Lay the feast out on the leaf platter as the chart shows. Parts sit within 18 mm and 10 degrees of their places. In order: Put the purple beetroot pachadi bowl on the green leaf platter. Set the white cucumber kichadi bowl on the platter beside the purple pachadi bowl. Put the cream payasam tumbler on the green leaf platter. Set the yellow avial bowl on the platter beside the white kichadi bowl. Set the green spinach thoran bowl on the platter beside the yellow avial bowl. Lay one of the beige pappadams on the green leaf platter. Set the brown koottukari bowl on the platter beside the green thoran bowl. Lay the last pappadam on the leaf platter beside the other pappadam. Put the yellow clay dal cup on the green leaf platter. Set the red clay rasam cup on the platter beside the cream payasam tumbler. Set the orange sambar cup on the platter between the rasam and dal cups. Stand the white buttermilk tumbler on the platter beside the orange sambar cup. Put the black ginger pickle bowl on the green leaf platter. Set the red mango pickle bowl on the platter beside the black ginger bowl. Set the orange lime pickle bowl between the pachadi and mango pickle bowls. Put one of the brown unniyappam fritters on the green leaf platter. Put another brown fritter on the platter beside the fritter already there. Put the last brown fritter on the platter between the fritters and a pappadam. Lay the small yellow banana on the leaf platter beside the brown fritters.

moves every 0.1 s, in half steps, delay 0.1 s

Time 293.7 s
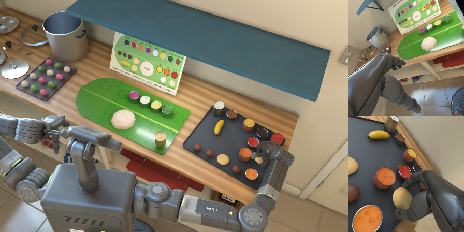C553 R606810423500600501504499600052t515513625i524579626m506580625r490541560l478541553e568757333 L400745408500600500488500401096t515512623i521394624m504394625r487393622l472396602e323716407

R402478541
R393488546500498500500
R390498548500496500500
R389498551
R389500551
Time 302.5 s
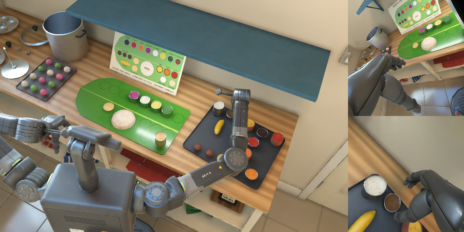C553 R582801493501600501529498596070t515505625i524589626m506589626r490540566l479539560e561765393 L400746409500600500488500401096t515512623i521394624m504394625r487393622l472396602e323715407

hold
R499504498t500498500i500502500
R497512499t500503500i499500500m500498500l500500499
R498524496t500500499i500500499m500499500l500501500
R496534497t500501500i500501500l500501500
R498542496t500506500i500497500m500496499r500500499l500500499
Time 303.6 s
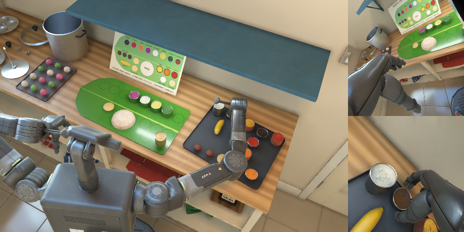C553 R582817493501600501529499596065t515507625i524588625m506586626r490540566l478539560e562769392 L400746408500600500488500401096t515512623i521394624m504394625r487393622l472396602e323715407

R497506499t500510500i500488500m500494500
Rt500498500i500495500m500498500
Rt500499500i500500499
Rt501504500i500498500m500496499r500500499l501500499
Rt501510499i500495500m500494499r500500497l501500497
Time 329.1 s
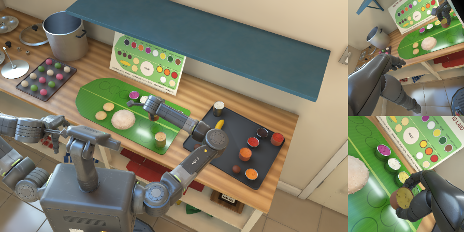C553 R479804482500600501508499600049t515514624i524578625m506578625r490543556l478542551e544765415 L399746409500600500488500401096t515512623i521394624m504394625r487393622l472396602e323715407

R461540498
R486532499
R495522498500500500500t500511499i500495500m500494499
R502510499t500504500i500498500m500498500
R501504497t500499500i500501500m500501500
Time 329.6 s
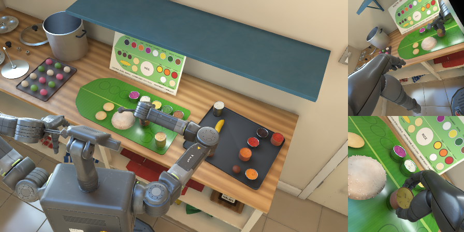C553 R470814482500600501506499600049t515514624i524578625m506579625r490543556l478542551e539770420 L399746408500600500488500401096t515512623i521394624m504394625r487393622l472396602e323715407

Rt500499500
Rt500498500i500502500m500502500
Rt500498500i500503500m500502500
Rt500495500i500506500m500506500r500499501l500499501
Rt500494500i500507500m500507500r500499502l500500503
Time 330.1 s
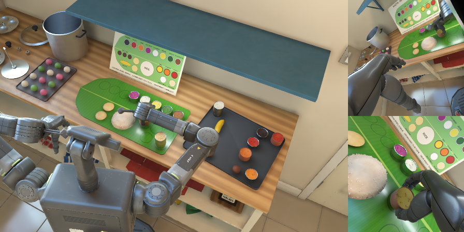C553 R470815482500600501506499600054t515511625i524580625m506581625r490543556l478542551e539771420 L399746409500600500488500401096t515512623i521394624m504394625r487393622l472396602e323716407

Rt500496500m500505500r500498506l500499504
Rr500499504l501498506
R504498498r500498507
Rr500499505l500499502
Rl500500502
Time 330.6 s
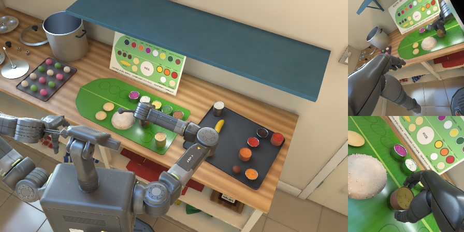C553 R470815482500600501506499600066t515506625i524587625m507587625r490541562l478540557e539771419 L399746409500600500488500401096t515512623i521394624m504394625r487393622l472396602e323716407

Rr500500502
hold
R499492498
R501482497
R507470496l501499501
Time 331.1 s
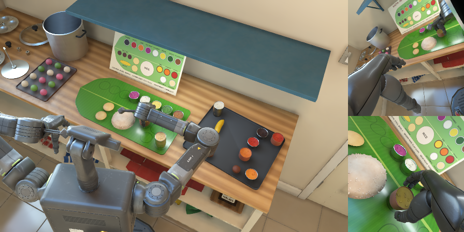C553 R470814482500600501506499600066t515506625i524587625m507587625r490540566l478540559e539770419 L399746409500600500488500401096t515512623i521394624m504394625r487393622l472396602e323716407

R520460494500502500500
R544458493500504500500t500499500i500501500m500501500e527474479
R570464487500508500500e545476462
R595474483500510500500
R609488480500512500500
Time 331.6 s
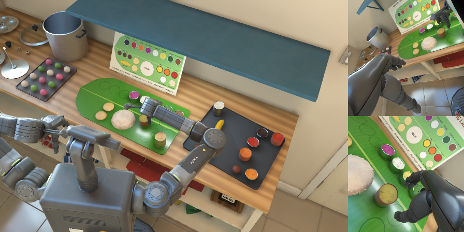C553 R478806481500600501509499600067t515506625i524588625m507588625r490540566l479539560e544765415 L399746409500600500488500401096t515512623i521394624m504394625r487393622l472396602e323715407

R617494481500512500500
R617498481500512500500
R617498481500512500500e552494422
R614498480500512500500e546492421
R618496480500512500500e540494422
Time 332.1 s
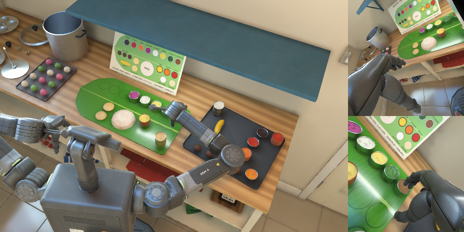C553 R510805475500600501521499598067t515506625i524588625m507588625r490540566l479539560e559765396 L400746408500600500488500401096t515512623i521394624m504394625r487393622l472396602e323716407

R616498479500512500500e533498426
R616498479499512498500e528498429
R615498482499512498500e521496437
R617498481500512500500
R615498482500512500500
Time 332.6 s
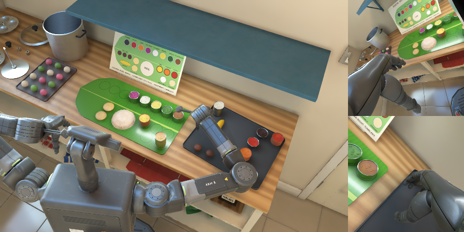C553 R541805470500600501531499595067t515506625i524588625m507588625r490540566l479539560e568764377 L400746408500600500488500401096t515512623i521394624m504394625r487393622l472396602e323715407

R615496482502512499500
R615498482502512499500
R614498480500512500500
R614498480499512498500
R613496482499512498500
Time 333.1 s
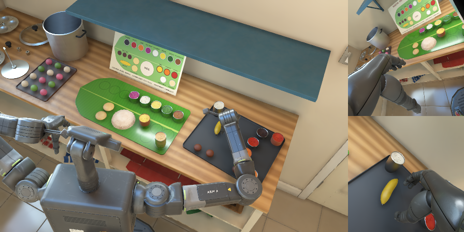C553 R571805465500600501541499591067t515506625i524588625m507588625r490540566l479539560e570764364 L400746408500600500488500401096t515512623i521394624m504394625r487393622l472396602e323715407

R613498482502512499500
R613498482502512499500
R616498479499512498500
R614496480499512498500
R613498482502512499500e499496519
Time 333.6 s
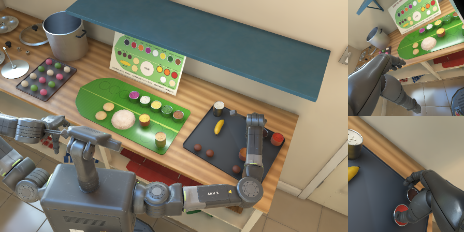C553 R601805459500600500550500586067t515506625i524588625m507588625r490540566l479539560e570764362 L400745408500600500488500401096t515512623i521394624m504394625r487393622l472396602e323715407

R611498483502512499500
R610498482501512497500
R595500483499510498500
R575502487499508498500
R551500493
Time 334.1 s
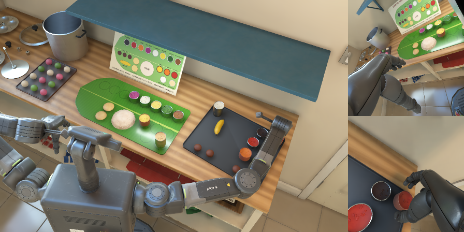C553 R629805455500600501558499581067t515506625i524588625m507588625r490540566l479539560e569764371 L400745408500600500488500401096t515512623i521394624m504394625r487393622l472396602e323716407

R525500496
R510498497502502499500
hold
hold
R497496499499500498500
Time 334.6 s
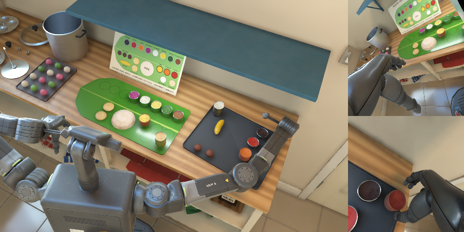C553 R634806454500600501560499580067t515506625i524588625m507588625r490540566l479539560e568764377 L400746408500600500488500401096t515512623i521394624m504394625r487393622l472396602e323716407

hold
hold
R496506500
R494518501
R496530502
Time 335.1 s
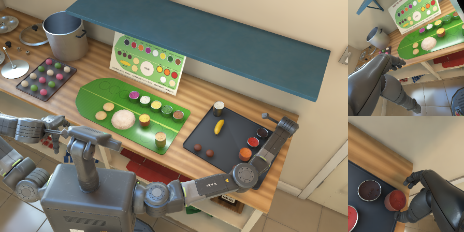C553 R634807454501600501560499580067t515506625i524588625m507588625r490540566l479539560e568764376 L400746408500600500488500401096t515512623i521394624m504394625r487393622l472396602e323716407

R498534501t500502500i500497500m500497500
R497532499t500508500i500492500m500492500
R496522500t500511500i500488500m500488500
R497510499t500511500i500490500m500493500
Rt500503500i500495500m500495500
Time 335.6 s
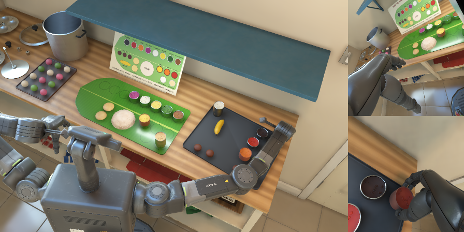C553 R634815455501600501560499580051t515513625i524579626m507579625r490540566l479539560e568767376 L400746408500600500488500401096t515512623i521394624m504394625r487393622l472396602e323716407

Ri499500500m500499500
Rt501508499i499497499m500496499r500500498l500501498
Rt501514498i499494499m500494498r500500497l501500497
Rt501514498
R497492499t501515498i499491499m500491498r500500497l501500497
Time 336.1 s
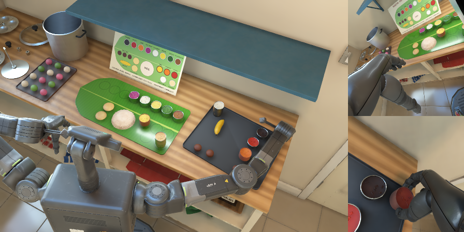C553 R634815455501600501560499580049t515514624i524578625m507578625r490540564l479539558e568767376 L400746408500600500488500401096t515512623i521394624m504394625r487393622l472396602e323716407

R497482499r500500497
R497468499l500500497
R497458499t500515498r500500497l500500498
R497456499
R497460499i500492499r500501497l500501498
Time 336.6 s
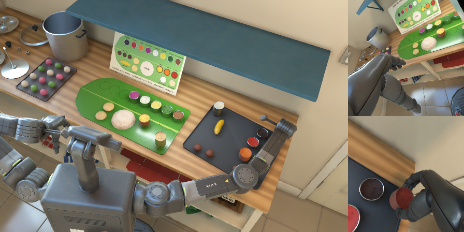C553 R634809454501600501560499580049t515514624i524577625m507578625r491540560l479539554e568766376 L400746408500600500488500401096t515512623i521394624m504394625r487393622l472396602e323716407

R497474499
hold
Rr499501499l500501499
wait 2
Rr500501499l500501499
hold
R496496500
Rr500501499
